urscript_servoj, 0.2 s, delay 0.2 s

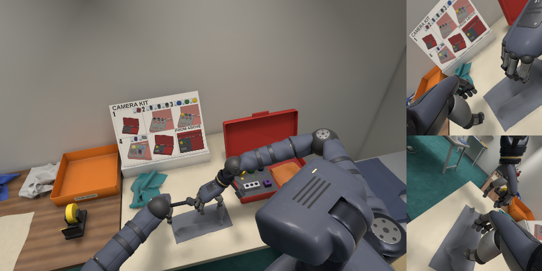R joints 96 23 -109 96 106 -37 -20, 489 41 84, 0 0 -100, 11 99 0, 49, tips 15 15 125, 21 79 125, 4 79 125, -13 80 122, -28 82 109. L joints 73 58 -78 120 52 -69 55, 521 201 110, 0 0 -100, -98 19 0, 46, tips 15 -16 124, 21 -77 125, 4 -77 125, -13 -78 122, -28 -80 109. Torso joints 646. Base. Camera -77 249 977, 72 -26 -64, -39 -92 -7
servoj([1.6718, 0.4101, -1.9104, 1.6815, 1.8522, -0.6377, -0.3470]) # right
rq_move(124) # right
set_thumb([0.015, 0.015, 0.125]) # right
set_index([0.021, 0.079, 0.125]) # right
set_middle([0.004, 0.079, 0.125]) # right
set_ring([-0.013, 0.080, 0.122]) # right
set_little([-0.028, 0.082, 0.109]) # right
servoj([1.2762, 1.0193, -1.3601, 2.0996, 0.9022, -1.2067, 0.9559]) # left
rq_move(134) # left
set_thumb([0.015, -0.016, 0.124]) # left
set_index([0.021, -0.077, 0.125]) # left
set_middle([0.004, -0.077, 0.125]) # left
set_ring([-0.013, -0.078, 0.122]) # left
set_little([-0.028, -0.080, 0.109]) # left
set_torso([0.646])
set_base([0.000, 0.000, 0.0000])

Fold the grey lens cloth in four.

servoj([1.6782, 0.3968, -1.9208, 1.6670, 1.8688, -0.6280, -0.3566]) # right
rq_move(123) # right
set_index([0.021, 0.078, 0.126]) # right
set_middle([0.004, 0.080, 0.125]) # right
set_ring([-0.013, 0.079, 0.122]) # right
set_little([-0.027, 0.081, 0.109]) # right
servoj([1.2796, 1.0225, -1.3572, 2.0907, 0.9139, -1.1988, 0.9363]) # left
rq_move(135) # left
set_index([0.021, -0.078, 0.125]) # left
set_middle([0.004, -0.078, 0.125]) # left
set_little([-0.027, -0.080, 0.109]) # left
set_torso([0.647])
set_base([0.000, 0.000, 0.0001])
